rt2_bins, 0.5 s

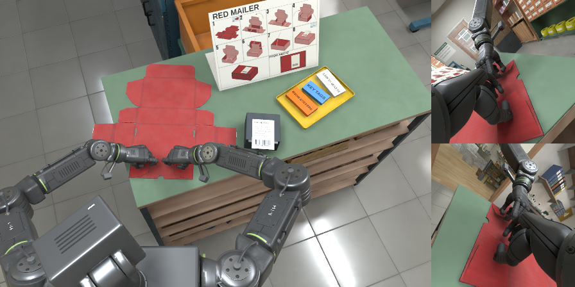R 493 -35 10, 6 26 -96, 20 94 27, 8, tips 14 25 89, 14 55 91, 5 36 62, -8 34 56, -18 33 50. L 494 52 11, 3 -27 -96, -13 95 -27, 10, tips 14 -23 90, 15 -55 92, 5 -36 62, -8 -34 55, -18 -33 50. Base. Camera -29 -146 1246, 44 -3 -90, -1 -100 2

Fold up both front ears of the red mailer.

0 128 124 144 123 129 128 200 128 128 126 128 128 128 128 128 128 128 128 128 128 128 128 129 133 143 133 128 129 227 129 127 128 128 128 128 128 128 128 128 128 128 128 128 128 128 128 128
